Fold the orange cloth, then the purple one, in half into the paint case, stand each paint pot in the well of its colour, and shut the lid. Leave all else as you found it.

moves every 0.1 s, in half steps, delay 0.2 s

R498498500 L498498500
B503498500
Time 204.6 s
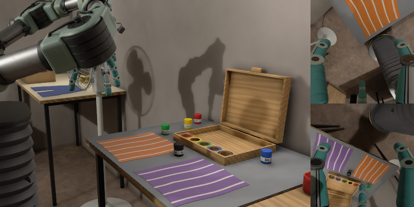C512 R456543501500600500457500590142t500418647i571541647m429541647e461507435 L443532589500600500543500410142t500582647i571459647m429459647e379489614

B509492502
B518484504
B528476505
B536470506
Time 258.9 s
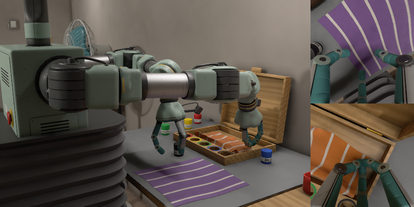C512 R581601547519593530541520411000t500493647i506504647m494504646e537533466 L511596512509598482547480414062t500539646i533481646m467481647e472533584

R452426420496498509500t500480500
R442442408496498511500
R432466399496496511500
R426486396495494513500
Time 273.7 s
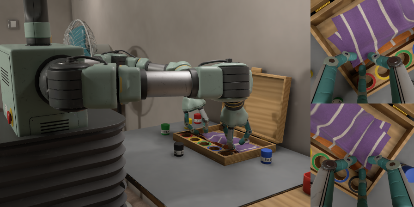C512 R565600541512594531553520418029t500477646i519511647m480511646e540532455 L542601582532595494543480412028t500522647i519489646m481489647e455536604

R444412465495510503500 L445412478501490506500m493496500
R438412454491516506500 L435412488500484510500
R437430440488524510500 L429434515499476516500
R439454430483532511500 L425462543498470520500
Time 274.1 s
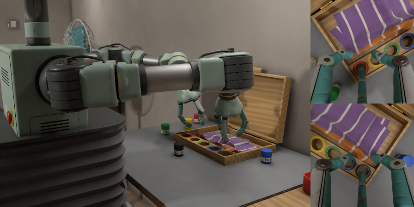C512 R559590537512595529551519416048t500467646i527516647m473516646e540525451 L536591579531595496546481413047t500532647i527484646m473484647e451529607

R445476421483536515500 L427488566497464522500
R447488421481536514500 L428498577499464522500
R450494418481536514500 L430504579499464524500
R449498422481536514500 L432506578499464524500
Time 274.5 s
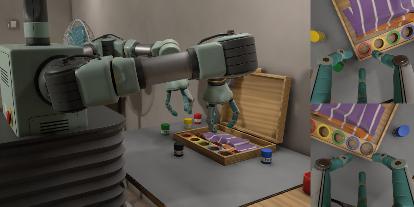C512 R547580523510598517530513406050t500467646i528516647m472516646e539515442 L521582587520598500565487425050t500533647i528484646m471483647e442521613

R457512432483534515500 L443520566497466522500
R468528448485530513500 L455534550498468518500
R482538470490522510500 L473540529497478514500
R491534486494514507500 L487536514498486508500
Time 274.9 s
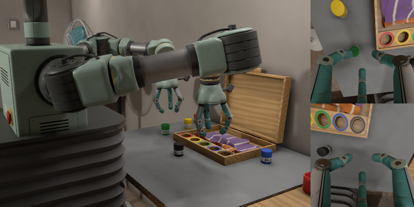C512 R539580511505600506510505401050t500467646i528516647m472516646e539514437 L510584599507600501580495440050t500533647i528484646m471483647e437520615

R495520495497508503500 L495520503499494504500
hold
L498498498
hold
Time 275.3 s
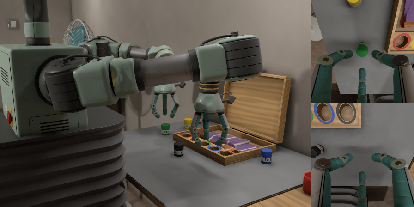C512 R537587507500600500499500400050t500467646i528516647m472516646e540518436 L506591603500600500586500449050t500533647i528484646m471483647e437523616

hold
R500498500
hold
R503496503t500504500i495497500m504498500 L505496497500500498500t500494500i496502500m504503500
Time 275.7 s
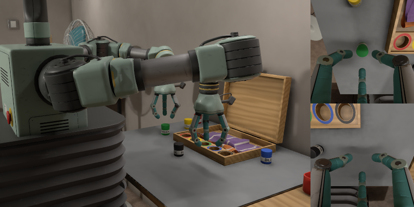C512 R537587506500600500499500400050t500467646i528516647m472516646e540518437 L506591603500600500586500449050t500533647i528484646m471483647e437524616

R512494511503498497500 L513492495503500497500
R529490527506498493500t500504500m504498500 L534488493504502493500t500494500i496502500m504503500
R549486547508498490500t500504500i495497500m504498500 L557482490504502489500t500494500i496502500m505502500
R568484564509498488500t500504500i495497500m504498500 L579478484505502485500t500494500i496502500m505502500
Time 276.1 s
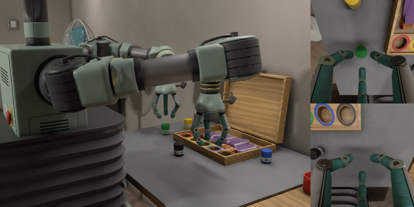C512 R539586509502600501499502400041t500471646i524514647m475515646e540517438 L509590603502600501586499449041t500527647i525485646m475486647e439523615

R582488577512498484500t500504500i495497500m504498500 L594480481508502481500t500494500i496502500m504502500
R589494582512498482500t500504500i495497499m504498500 L600486481509504479500t500494500i496502500m504503500
R590502585514496483500t500504500i495497499m504497500 L602496481509504477500t500494500i496502500m504503500
R590510585514496481500t500504500i495497500m504497500 L602502481509504477500t500494500i496503500m504503500
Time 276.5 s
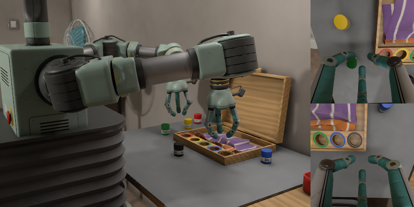C512 R551585520509599507501507400032t500475646i520511647m479513646e539517445 L523588600511599504585493448031t500521647i521487646m479488647e446523610

R591514583514496481500t500504500m504497500 L602506481509504477500t500494500i496503500m505502500
R591516583514498481500t500504500i496498500m504498500 L602508481511504478500t500494500i496503500m505502500
R591516583514498481500t500504500i496497500m504498500 L602508481511504478500t500494500i496502500m505502500
R587520582514498483500t500504500i495497500m504498500 L600514481509504479500t500494500i496502500m505503500
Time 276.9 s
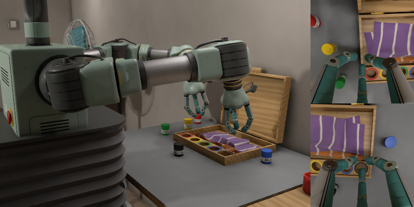C512 R571587538521596516504516401021t500480646i514508647m483509647e538522461 L546588597526596510582484444017t500513647i517491647m485491647e460527599

R581528579512496482500t500504500m504498500 L596520484509502479500t500494500i496502500m505503500
R566542563509498486500t500504500i495497500m504498500 L578534488506502483500t500495500i496502500m505503500
R546556545506498491500t500504500i495497500m504497500 L554550495i496503500m505503500
R525562526t500504500i495497500m504497500 L531560500i495503500m505503500
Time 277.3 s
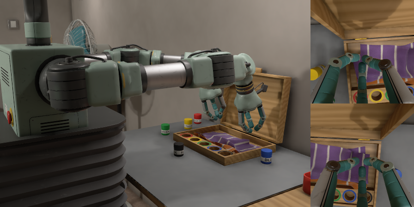C512 R585591552528593523508522403012t500484646i510506647m487507647e534528474 L562592595536592514579478442007t500507647i513493647m489494647e469531589

R511560515503500497500t500504501i495498500m505497500 L516558501t500499499i495503500m505504499
R503550507t500504501m505498500 L506548499502500498500i495503500m505503499
R498536500t500505500m505497499 L498536498i494503500
R495524497t500506499i498499499m505498499 L495524497t500495497i495502497m506504496
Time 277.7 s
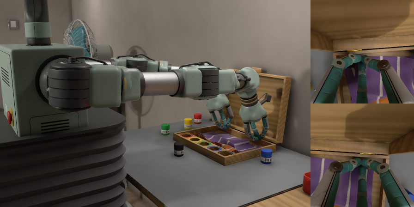C512 R591604558531592525509524403002t500489647i505503648m492504647e526540489 L570603595539591514578476442000t500506648i508495647m493496648e477541576

R495516495t500504498i494496497m506497497 L494516501t500494497i496503496m507504495
R495510493t500508496i489493493m512494493 L491510502i496503496m507504496
R498504491t500512493i483489489m516491490 L489504506t500492497i494504496m509505495
R499504487i483489489m516491490 L483502511t500488494i489507493m514508492
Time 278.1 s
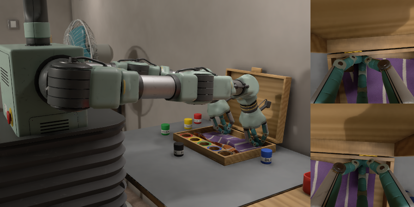C512 R591607558531591525509524403000t500492647i505503648m493503647e524543492 L570607595539591515578476441000t500506647i506495646m493496647e478543573

R501502484i483490489m516492490 L480502518t500486493i486508491m516509490
R502502480 L477502522
R505502478 L477500520t500486493
R505502478 L479500520
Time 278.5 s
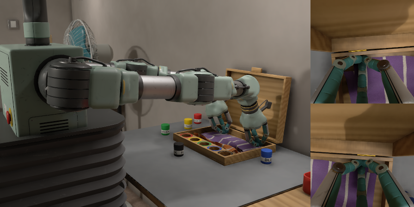C512 R592607556532591526509524403000t500492647i504502648m493501647e525543490 L568607598539591515577476441000t500505647i506496646m494496647e475543578

R502502480 L480500518
R502498482 L485498513
R499492484 L486492507
R496478489 L489478502
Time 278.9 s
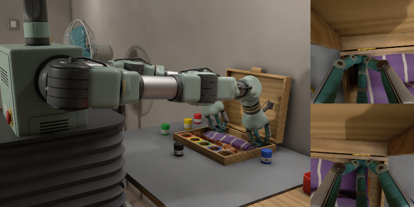C512 R593607554532591526509524403000t500492647i504502648m493501647e527543488 L565607601539591515577476441000t500505647i506495646m494496647e473543582

R494458491 L490458498i487509491
R484436488t500509495i487493491m513495492 L483436492t500491494i490507493m512508492
R472422478t500495498i502501496m499503497 L468420489t500506498i503500498m498500497
R457418464498500502500t500481500i518511499m484511500 L450420487498500502500t500520499i517491500m483491499
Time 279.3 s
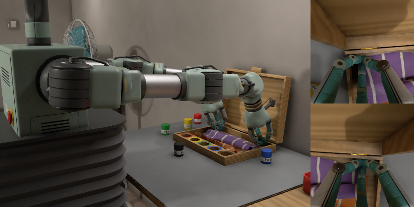C512 R593602553531591525509524403000t500492647i504502648m493502647e530538482 L564602601539591515578476441000t500505647i506495646m494495647e470539587

R440424448495500505500t500479500i524514499m478514500 L433428490497498505500t500524500i522488501m477487500e455458556
R424442437492502510500t500480501 L417448495495498513500t500523500m480489501
R412464426490502516500 L408468501492498519500t500513500
R402478422488502520500 L403484506491496523500
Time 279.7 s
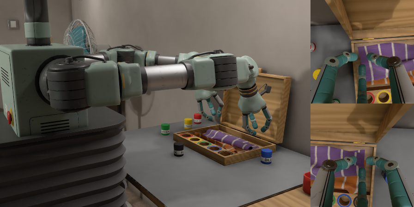C512 R584589545530593523508522403039t500472647i523513646m476513647e537526467 L553589600536592514579478442040t500527647i524486647m476486647e461530598

R399486419485504521500m499501500 L400492507491496523500
R397486419485504521500 L400494507491496523500
R399488419485504521500 L400494507489496524500
R399490419485502521500 L402496508489496524500
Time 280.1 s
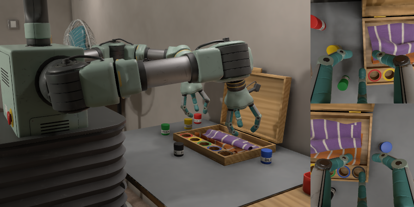C512 R566586530519597515503515401050t500467647i529517646m471516647e539519452 L535587601523597510583486445050t500533646i529483647m472484646e452525607

R400492421486502519500 L402498508491496523500
R406500425486502519500 L409506507491496521500
R415508431486504517500 L415514506491496521500
R428514444488502516500 L431518506492498517500
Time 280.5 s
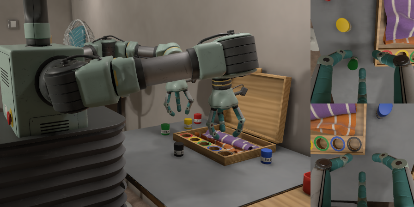C512 R548584515508599506501506400050t500467647i529517646m471516647e539516442 L517587602509599504585494448050t500533646i529483647m472484646e442523613

R449512460492502510500 L450516504495498513500
R469508475494500507500 L469510500
L486504499499500504500
R493500496500500502500
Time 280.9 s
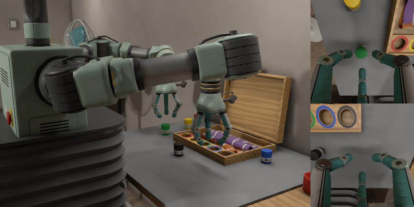C512 R537587507501600501499501400050t500467647i529517646m471516647e539517437 L507591603501600500586500449050t500533646i529483647m472484646e437523615

R498498500
hold
hold
hold
L498508498
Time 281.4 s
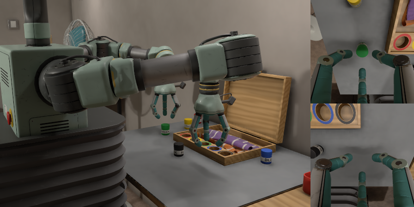C512 R537587506500600500499500400050t500467647i529517646m471516647e539517437 L507591603500600500586500449050t500533646i529483647m472484646e437523616

L498520500
L498540500
L498548500
L498546498
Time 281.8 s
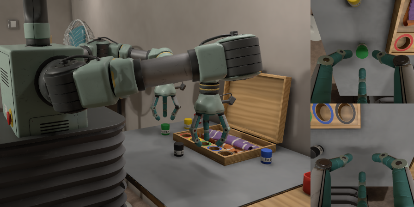C512 R537587506500600500499500400050t500467647i529517646m471516647e539517437 L507595603500600500586500449050t500533646i529483647m472484646e438526616

L498536498
L498520500
hold
hold
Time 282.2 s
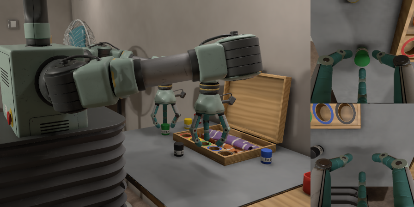C512 R537587507500600500499500400050t500467647i529517646m471516647e539517437 L507602603500600500586500449050t500533646i529483647m472484646e438529616

Lt500496500i495503499m504502500
Lt500488500i489507499m510506500
Lm510506500
Lt500489500i491505500m510506500
Lt500498499i496502498m504502498
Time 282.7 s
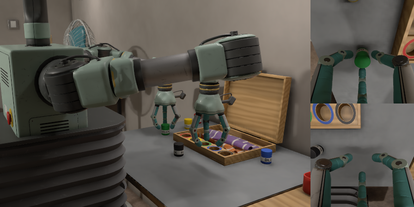C512 R537587507500600500499500400050t500467647i529517646m471516647e539517437 L507603603500600500586500449037t500526647i523487647m477487647e438530616

Lt500493496i490506494m510506494
Lt500488494i484510491m516509491
Li485509492m515508492
hold
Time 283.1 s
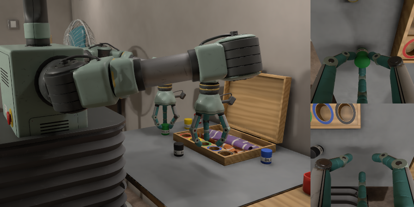C512 R537587506500600500499500400050t500467647i529517646m471516647e539517437 L507603603500600500586500449031t500524646i520489646m480489646e438530616

Lt500489495
hold
hold
hold
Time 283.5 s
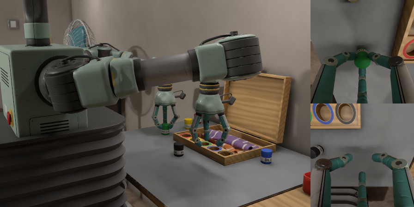C512 R537587507500600500499500400050t500467647i529517646m471516647e539517437 L507603603500600500586500449030t500523646i520489646m480489646e438530616

hold
L498496498
L498486498
L498472498
L498444498
L502422492
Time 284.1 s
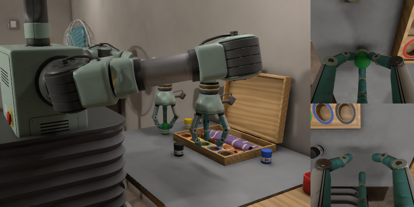C512 R537587507500600500499500400050t500467647i529517646m471516647e539517437 L507602603500600500586500449030t500523646i520489646m480489646e438530616

L516414471
L534424446
L552450421
L563476407
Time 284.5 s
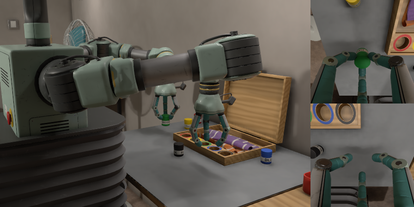C512 R537587507500600500499500400050t500467647i529517646m471516647e539517437 L508589600500600500586500449030t500523646i520489646m480489646e440521614

L568494400
L568498400m513508494
L567498400
L565498399
